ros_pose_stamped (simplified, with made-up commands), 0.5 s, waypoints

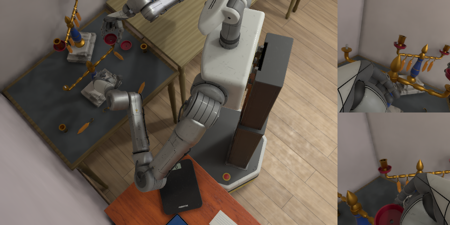R 608 -90 288, 4 66 -75, 100 -8 -1, 33, tips 13 16 134, 17 81 135, 7 48 68, -11 47 60. L 570 65 231, 9 -76 -64, -99 -12 0, 29, tips 15 -28 134, 24 -73 136, 7 -74 136, -11 -75 132. Base. Camera -29 705 1702, 17 -34 -92, -95 -31 -7
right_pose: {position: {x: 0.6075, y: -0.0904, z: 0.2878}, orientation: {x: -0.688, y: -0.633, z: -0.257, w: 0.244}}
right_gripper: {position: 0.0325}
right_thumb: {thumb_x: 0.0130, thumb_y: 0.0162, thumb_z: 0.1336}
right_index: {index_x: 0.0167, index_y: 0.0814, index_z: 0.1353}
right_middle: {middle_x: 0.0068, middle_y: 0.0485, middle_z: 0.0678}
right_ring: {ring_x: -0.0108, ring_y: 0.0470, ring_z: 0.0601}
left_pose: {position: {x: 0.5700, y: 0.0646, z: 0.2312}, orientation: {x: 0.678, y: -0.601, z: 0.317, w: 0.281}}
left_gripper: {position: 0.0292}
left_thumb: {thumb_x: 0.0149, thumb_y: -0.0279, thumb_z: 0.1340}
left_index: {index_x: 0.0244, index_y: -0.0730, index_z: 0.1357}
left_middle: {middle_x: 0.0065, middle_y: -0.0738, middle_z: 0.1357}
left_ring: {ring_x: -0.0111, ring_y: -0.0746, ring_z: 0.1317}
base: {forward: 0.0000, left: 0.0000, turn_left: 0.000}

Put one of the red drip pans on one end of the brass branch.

right_pose: {position: {x: 0.6068, y: -0.0909, z: 0.2758}, orientation: {x: -0.692, y: -0.634, z: -0.247, w: 0.242}}
right_gripper: {position: 0.0181}
right_thumb: {thumb_x: 0.0120, thumb_y: 0.0282, thumb_z: 0.1327}
right_index: {index_x: 0.0176, index_y: 0.0710, index_z: 0.1336}
right_middle: {middle_x: 0.0068, middle_y: 0.0482, middle_z: 0.0681}
right_ring: {ring_x: -0.0108, ring_y: 0.0464, ring_z: 0.0602}
left_pose: {position: {x: 0.5698, y: 0.0647, z: 0.2314}, orientation: {x: 0.678, y: -0.601, z: 0.317, w: 0.281}}
left_gripper: {position: 0.0288}
left_thumb: {thumb_x: 0.0149, thumb_y: -0.0276, thumb_z: 0.1343}
left_index: {index_x: 0.0245, index_y: -0.0731, index_z: 0.1358}
left_middle: {middle_x: 0.0065, middle_y: -0.0739, middle_z: 0.1357}
